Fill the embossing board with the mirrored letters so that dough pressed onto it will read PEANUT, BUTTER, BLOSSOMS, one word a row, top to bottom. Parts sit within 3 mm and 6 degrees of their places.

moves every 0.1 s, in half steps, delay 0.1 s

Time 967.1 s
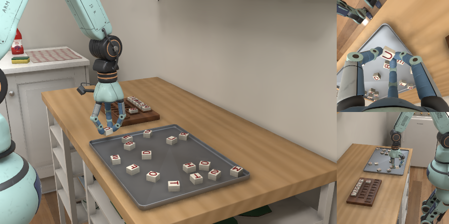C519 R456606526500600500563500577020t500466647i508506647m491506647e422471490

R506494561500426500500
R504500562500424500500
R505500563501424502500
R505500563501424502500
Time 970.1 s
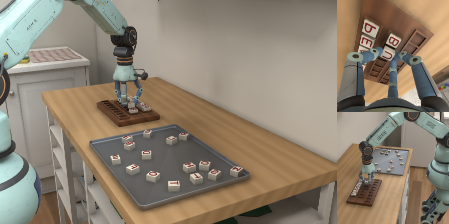C519 R461609590500600499411500455020t500466647i508506647m491506647e428499526

R500512500
R500508500
R500504500
hold
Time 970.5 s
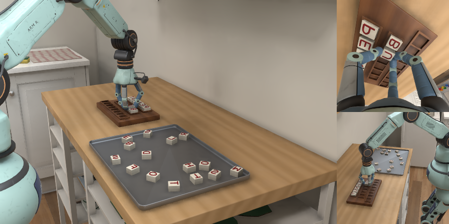C519 R461612590500600500411500455020t500466647i508506647m491506647e428500526

hold
Rt500494500i503501500m497501500
hold
Rt500494500
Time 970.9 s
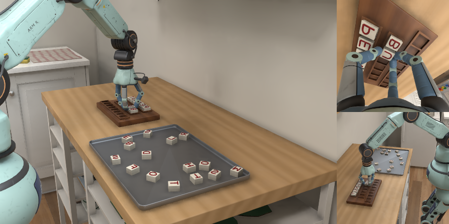C519 R461612590500600500411500455023t500463647i509506647m491506647e428500526

Rt500494500i503502500m497502500
Rt500497500i501501500m499501500
Rt500499500i501501500m499501500
Rt500501500i501500500
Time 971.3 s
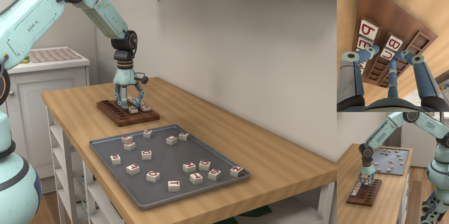C519 R461612590500600500411500455031t500458647i512508647m487508647e428500526

Rm499500500
Rt500501500i501500500
Ri501500500
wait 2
R497486499
R498472497
R504462481500512500500
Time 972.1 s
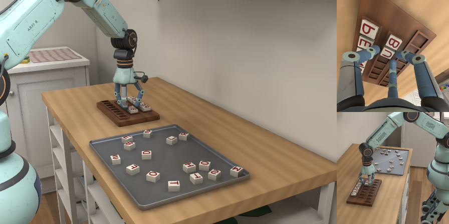C519 R461610590500600500411500455032t500458647i513508647m487508647e428500526

R512464464500528500500
R522476443500544500500
R528492425500556500500
R531498411500566500500
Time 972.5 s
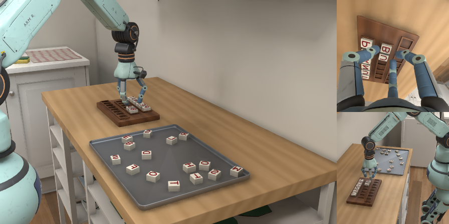C519 R464604580500600500402500479032t500458647i513508647m487508647e428492519

R534500402498574501500
R536500398498576501500
R536500398497578499500
R535500399497578499500
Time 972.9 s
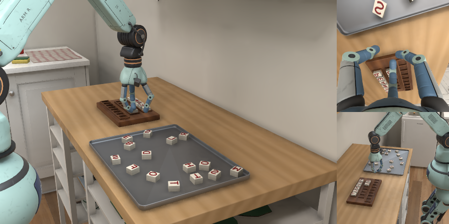C519 R472604559500600501406499535032t500458647i513508647m487508647e431485508

R536500401497576499500
R538500400498576501500
R536500401500576500500
R535500399497576499500
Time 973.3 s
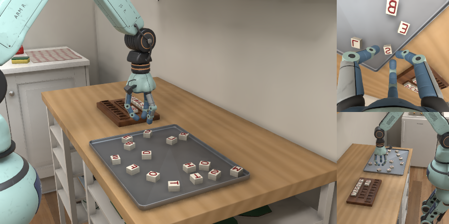C519 R481604533500600501448499586032t500458647i513508647m487508647e434479494

R535500399497576499500
R535502399497578499500
R536500401497576499500
R536500401498576501500
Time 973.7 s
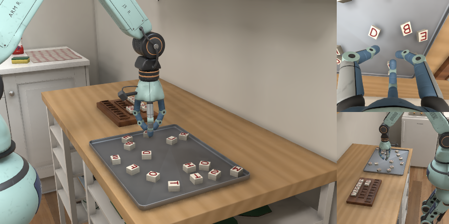C519 R489604511500600500505500600032t500458647i513508647m487508647e437477484

R536500401498576501500
R538500400497576499500
R536500401497576499500
R535500399497576499500
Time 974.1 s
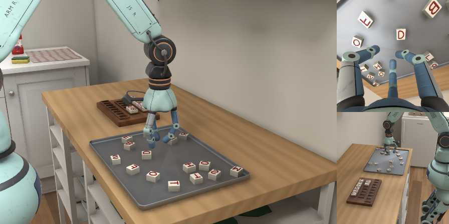C519 R496604491499600501554500584032t500458647i513508647m487508647e440476477

R536502401497576499500
R537508402499576498500
R535516406499572498500
R529522419498560501500
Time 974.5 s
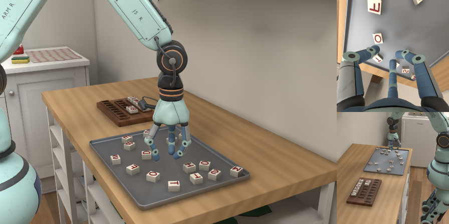C519 R505606466500600501594500533032t500458647i513508647m487508647e446479465

R522524438498546501500
R516522459497532499500
R508518476499518498500
R503514491499508498500
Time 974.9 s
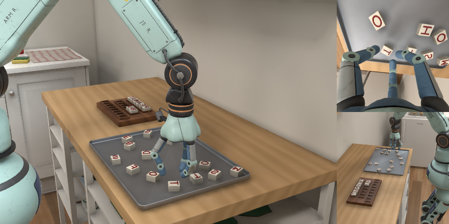C519 R509610456500600501600500508032t500458647i513508647m487508647e451483461

R501510497
hold
R500502500500500500500
hold
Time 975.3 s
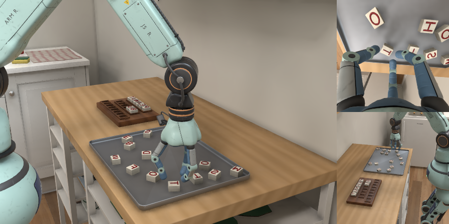C519 R509612456500600500600500507032t500458647i513508647m487508647e452484460

hold
hold
R499508498
R500518496
R500520496
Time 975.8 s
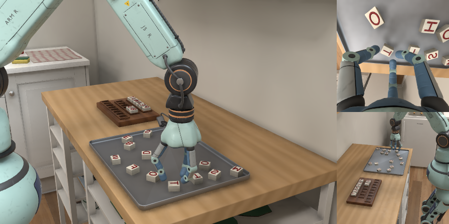C519 R509613456500600500600500507032t500458647i513508647m487508647e452484460

R501518497
R500514500
R501510502
hold
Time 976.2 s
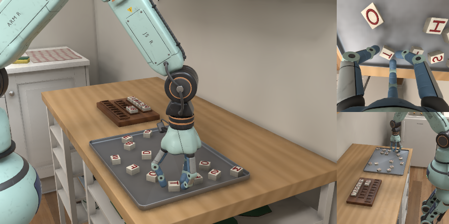C519 R509617455500600500600500507032t500458647i513508647m487508647e455486460

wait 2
Rt500507500i497498500m503498500
hold
Rt500506500
Rt500503500i497498500m503498500
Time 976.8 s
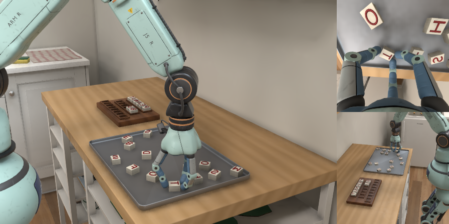C519 R509617455500600500600500507025t500464647i511506647m489506647e455487460

Rt500504499
Rt500506499
Rt500507498i497498499m503497499
Rt500507498i497497499m504496498
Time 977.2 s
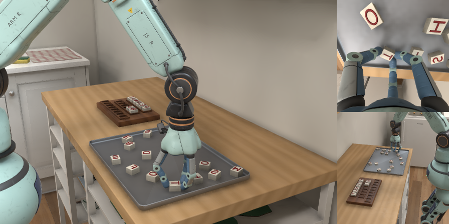C519 R509617455500600500600500507022t500466647i510507648m490506648e455486460

Ri496496498
Ri496495497m504495497
hold
hold
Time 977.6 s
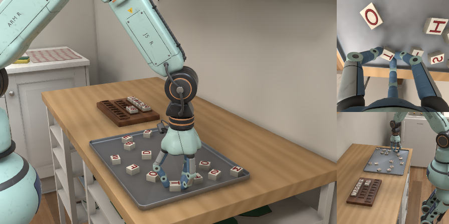C519 R509617455500600500600500507021t500466647i509506647m491506647e455486460

R500486500
R498470504
R492456522
R484452546500496500500
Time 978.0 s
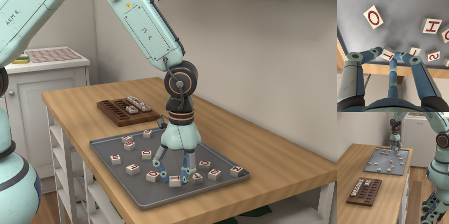C519 R509613456500600500600500507020t500466647i508505646m491506647e453485460

R477456575500494500500
R470468598499492503500
R465482615501490502500
R460494626500490500500
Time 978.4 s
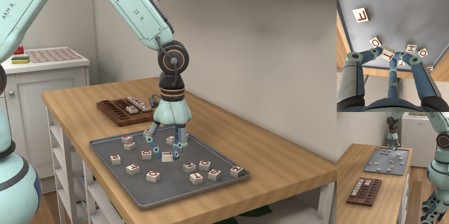C519 R502604478500600500599500513020t500466647i508505646m491506647e443477470

R459500629500490500500
R460500630501488502500
R461500632503488501500
R460502630503488501500
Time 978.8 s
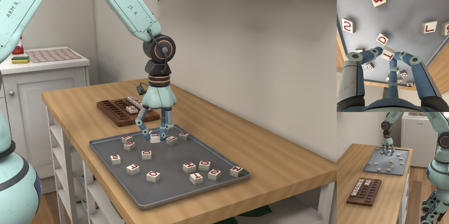C519 R493604507500600499598500521020t500466647i508505646m491506647e439477483

R460502630501490502500
R461500632501490502500
R461500632503488501500
R460500633503488501500
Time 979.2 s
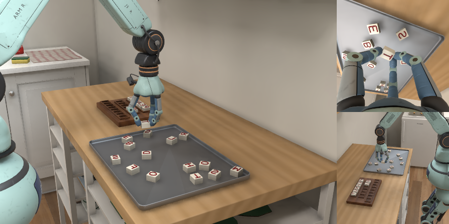C519 R484604536500600499596500530020t500466647i508505646m491506647e436481496

R460502630503490501500
R460502630503490501500
R460500633502488499500
R461500632500488500500
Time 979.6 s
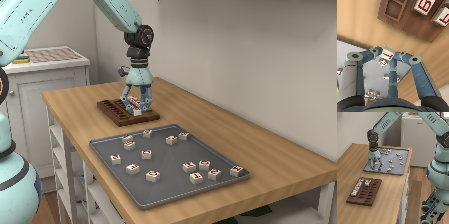C519 R476604562500600500593500536020t500466647i508505646m491506647e434486507

R462504629501488502500
R465506623503490501500
R469508603503492501500
R476512580503494501500
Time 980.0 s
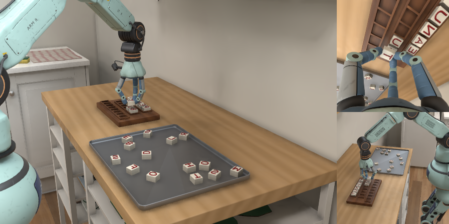C519 R467604589500600499590500544020t500466647i508505646m491506647e431497522

R484510556503496501500
R491506534502496499500
R495506515
R499506506
